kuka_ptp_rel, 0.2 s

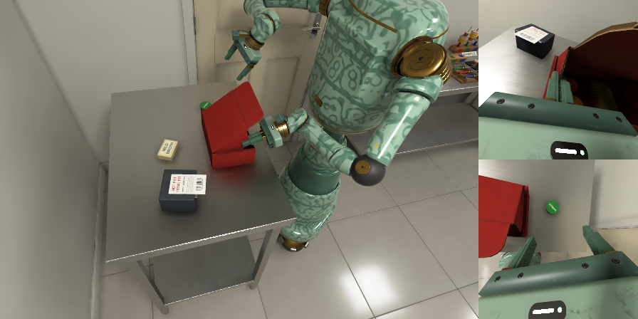R joints 79 45 -83 129 100 -131 108, 428 -210 219, 44 -24 -86, 22 -91 36, 91. L joints 41 31 -85 112 -5 -92 122, 476 91 110, 95 -4 -30, -2 -100 6, 2. Torso joints 457. Base. Camera 750 699 809, -25 -59 -77, -95 32 7

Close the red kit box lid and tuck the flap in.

R: PTP_REL {A1 3.33, A2 -7.67, A3 4.08, A4 -15.10, A5 11.69, A6 2.38, A7 -10.86}
R: GRIP(110.0)
L: PTP_REL {A1 -0.03, A2 -0.05, A3 0.01, A4 0.04, A5 0.01, A6 -0.09, A7 -0.03}
L: GRIP(0.2)
